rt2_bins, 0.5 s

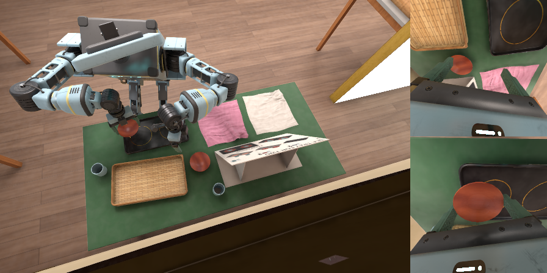R 425 11 74, 14 8 -99, -49 87 0, 101. L 509 292 142, 2 15 -99, -99 13 0, 110. Base. Camera 873 367 999, -40 4 -91, 0 100 4

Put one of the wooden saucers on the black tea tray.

0 128 128 128 128 128 128 65 128 128 128 128 128 128 0 136 173 119
